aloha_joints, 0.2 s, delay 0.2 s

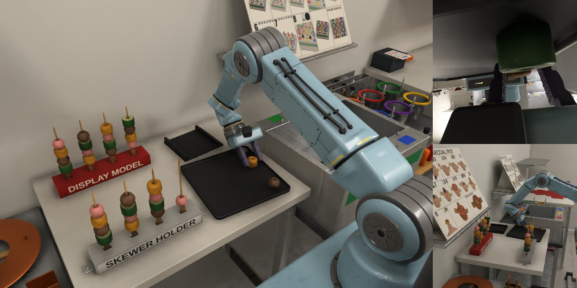R joints 0 63 -13 80 -23 93 -41, 535 -77 22, -65 1 -76, -1 -100 0, 39. Torso joints 575. Base. Camera -94 481 669, 67 -47 -57, -57 -82 0
[0.000, 1.100, -0.224, 1.396, -0.395, 1.631, -0.712, 0.55, 0.575, 0.000, 0.000, 0.000]

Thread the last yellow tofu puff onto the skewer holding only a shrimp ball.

[-0.001, 1.096, -0.224, 1.405, -0.386, 1.612, -0.703, 0.38, 0.575, 0.000, 0.000, 0.000]
